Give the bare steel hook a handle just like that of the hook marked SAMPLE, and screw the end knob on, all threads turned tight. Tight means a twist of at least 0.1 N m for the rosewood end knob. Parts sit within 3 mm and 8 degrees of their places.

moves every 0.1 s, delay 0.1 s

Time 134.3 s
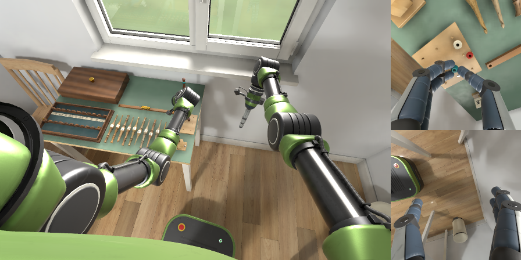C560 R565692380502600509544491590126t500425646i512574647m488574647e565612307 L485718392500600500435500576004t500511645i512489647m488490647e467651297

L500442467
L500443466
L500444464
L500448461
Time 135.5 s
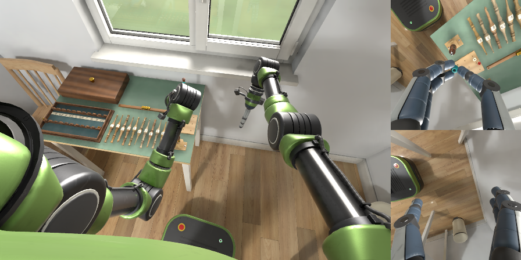C560 R565692380502600509544491590126t500425646i512574647m488574647e565612307 L484681361500600500435500576004t500511645i512489647m488490647e461659276

L500500494
L500500495
hold
hold
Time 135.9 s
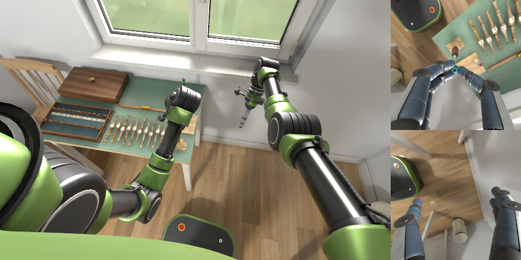C560 R565692380502600509544491590126t500425646i512574647m488574647e565612307 L484681359500600500435500576004t500511645i512489647m488490647e461659274

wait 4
L497502496
L495505494
L492508492t500498500i500503499m500503499
L492508492
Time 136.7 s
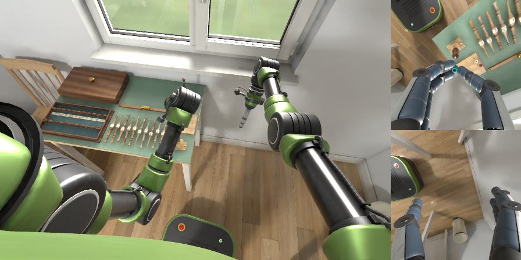C560 R565692380502600509544491590126t500425646i512574647m488574647e565612307 L484681358500600500435500576004t500511645i512489647m488490647e460659273

L494508494
L497507497
L499507498
L500506499
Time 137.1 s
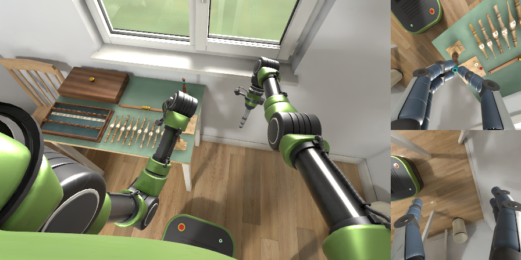C560 R565692380502600509544491590126t500425646i512574647m488574647e565612307 L482684356500600500435500576005t500512646i512490647m488490647e459660270

hold
L500502499
hold
hold
